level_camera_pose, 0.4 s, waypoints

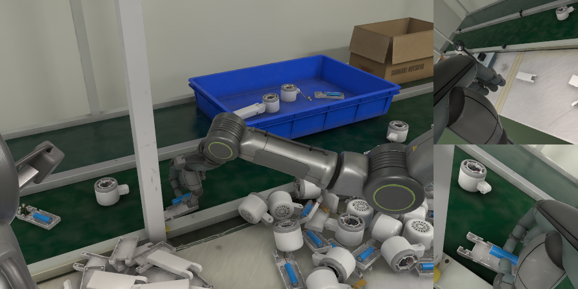R -94 602 793, -12 99 -7, -55 -1 83, 2, tips 21 40 128, 22 68 130, 7 53 77, -12 50 68, -26 49 62. L -249 328 212, 0 100 0, 94 0 -33, 114, tips 18 13 147, 25 -124 148, 5 -125 149, -15 -125 145, -33 -123 122. Camera 630, -1 49 87, 100 2 0
R477650448488599493445499583002t500500500i500500500m500500500r500500500l500500500 L438582303500600500594500467114t500500500i500500500m500500500r500500500l500500500

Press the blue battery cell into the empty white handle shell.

R477651449488599493446500584000t500503499i501496498m500500501r500499500
